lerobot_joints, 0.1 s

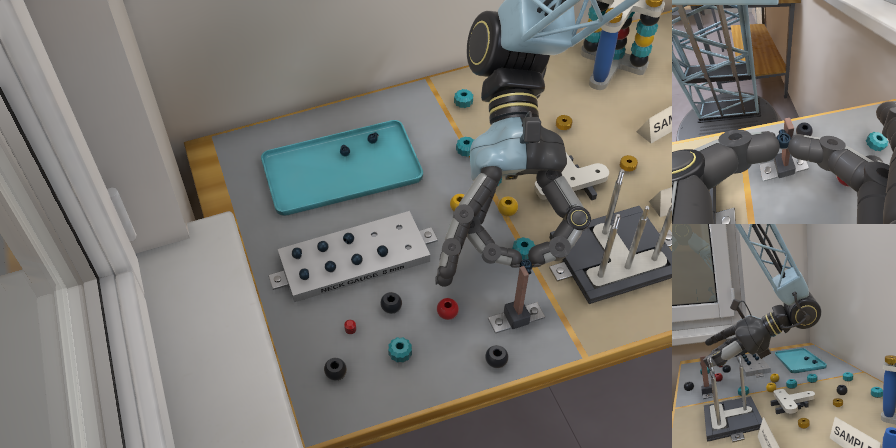R joints 0 53 16 97 13 91 -68, 501 188 877, -88 18 -44, 20 98 0, 7, tips 0 -17 158, 30 95 176, 0 14 160, -30 95 176. Torso joints 447. Base. Camera -47 462 1715, 62 -6 -78, -19 -98 -8
{"j1.pos": 0.4, "j2.pos": 52.6, "j3.pos": 16.5, "j4.pos": 96.5, "j5.pos": 12.6, "j6.pos": 91.1, "j7.pos": -68.3, "grip.pos": 5, "thumb_x.pos": 0.0, "thumb_y.pos": -16.5, "thumb_z.pos": 158.1, "index_x.pos": 30.3, "index_y.pos": 95.2, "index_z.pos": 176.2, "middle_x.pos": 0.0, "middle_y.pos": 14.2, "middle_z.pos": 160.0, "ring_x.pos": -30.3, "ring_y.pos": 95.0, "ring_z.pos": 176.4, "t1.pos": 446.9, "forward.pos": 0.0, "left.pos": 0.0, "turn_left.pos": 0.0}

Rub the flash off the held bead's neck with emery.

{"j1.pos": 0.2, "j2.pos": 53.7, "j3.pos": 16.4, "j4.pos": 96.4, "j5.pos": 12.5, "j6.pos": 90.4, "j7.pos": -68.4, "grip.pos": 0, "thumb_x.pos": 0.0, "thumb_y.pos": -7.6, "thumb_z.pos": 152.8, "index_x.pos": 30.3, "index_y.pos": 95.2, "index_z.pos": 176.2, "middle_x.pos": 0.0, "middle_y.pos": -1.1, "middle_z.pos": 151.6, "ring_x.pos": -30.3, "ring_y.pos": 95.0, "ring_z.pos": 176.4, "t1.pos": 446.9, "forward.pos": -0.1, "left.pos": 0.0, "turn_left.pos": 0.0}
